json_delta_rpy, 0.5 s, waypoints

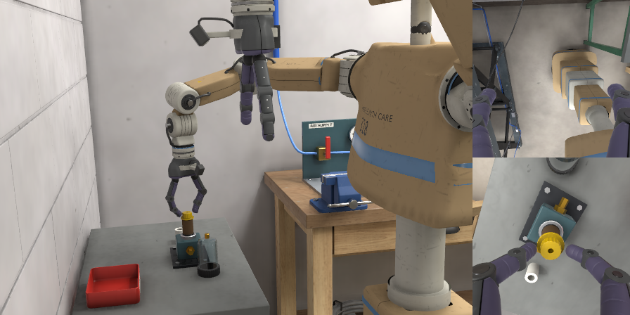R 443 -460 999, 0 0 -100, 91 41 0, 33, tips 0 -25 146, 0 25 146. L 394 246 1335, 0 0 -100, 0 -100 0, 126, tips 0 75 146, 0 -74 147. Base. Camera 560 1031 1457, -17 -96 -21, -98 18 -4

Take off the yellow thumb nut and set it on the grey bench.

{"right": {"position": {"x": 0.1, "y": 0.5, "z": -1.2}, "rotation": {"roll": 0.0, "pitch": -0.1, "yaw": -60.8}, "grip": 0.27, "thumb": {"thumb_x": 0.0, "thumb_y": 0.5, "thumb_z": 0.2}, "index": {"index_x": 0.0, "index_y": 0.3, "index_z": 0.2}}, "left": {"position": {"x": 0.0, "y": 0.3, "z": -1.2}, "rotation": {"roll": -0.1, "pitch": 0.0, "yaw": 0.0}}, "base": {"forward": 0.2, "left": 0.1, "turn_left": 0.0}}
